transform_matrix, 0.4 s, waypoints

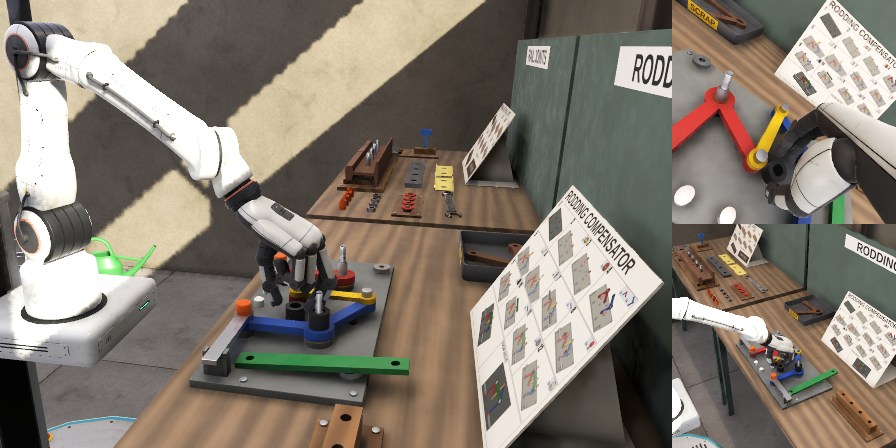R 596 -115 908, 0 0 -100, 100 -4 0, 42, tips 22 34 177, 34 98 178, 9 98 178, -14 57 94, -30 55 84. Base. Camera 794 -997 1341, -13 94 -31, 99 14 2
matrix: 0.042 0.999 -0.004 0.596 0.999 -0.042 -0.001 -0.115 -0.001 -0.004 -1.000 0.908; gripper: 0.042; thumb: 0.022 0.034 0.177; index: 0.034 0.098 0.178; middle: 0.009 0.098 0.178; ring: -0.014 0.057 0.094; little: -0.030 0.055 0.084
base: 0.000 0.000 0.000

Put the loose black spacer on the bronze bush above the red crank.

matrix: 0.042 0.999 0.001 0.596 0.999 -0.042 -0.003 -0.115 -0.003 0.001 -1.000 0.896; gripper: 0.026; thumb: 0.021 0.043 0.177; index: 0.034 0.090 0.178; middle: 0.009 0.090 0.178; ring: -0.014 0.057 0.093
